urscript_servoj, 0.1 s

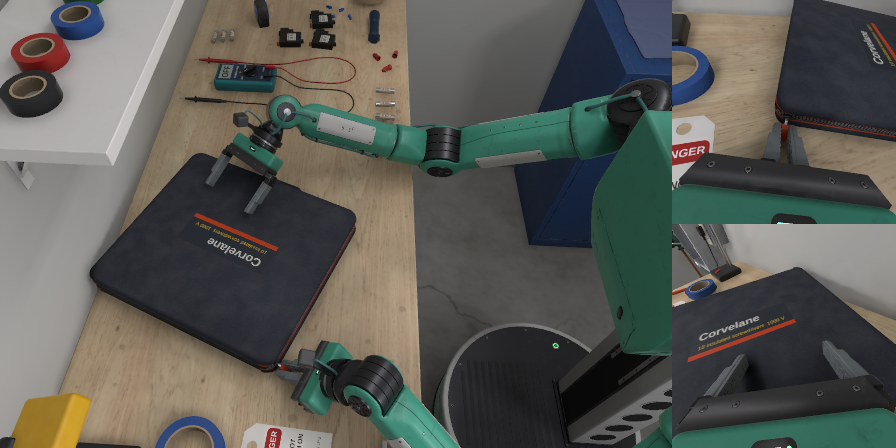R joints 53 17 -14 60 -114 71 -50, 850 -205 971, 51 68 -53, 80 -60 0, 110. L joints 31 25 -29 107 -153 69 14, 692 153 917, 72 -30 -63, -39 -92 0, 10. Torso joints 628. Camera 589 469 1810, 3 -59 -81, -100 -6 0
servoj([0.9248, 0.2883, -0.2391, 1.0416, -1.9928, 1.2329, -0.8689]) # right
rq_move(0) # right
servoj([0.5383, 0.4359, -0.5068, 1.8612, -2.6668, 1.2074, 0.2499]) # left
rq_move(232) # left
set_torso([0.628])

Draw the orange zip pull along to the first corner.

servoj([0.9223, 0.2869, -0.2517, 1.0294, -2.0093, 1.2293, -0.8776]) # right
servoj([0.5402, 0.4179, -0.5211, 1.8720, -2.6884, 1.2239, 0.2668]) # left
rq_move(254) # left
